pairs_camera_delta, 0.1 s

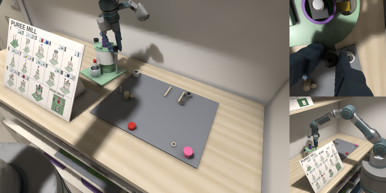R -126 -231 810, 9 68 73, 89 -38 25, 25. Base. Camera 546, 6 -73 -68

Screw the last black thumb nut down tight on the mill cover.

position x=+0 y=+3 z=-3 rotation rx=-1.3 ry=+16.5 rz=+14.5 grip=-11 | base forward=+0 left=+0 turn_left=+0.0
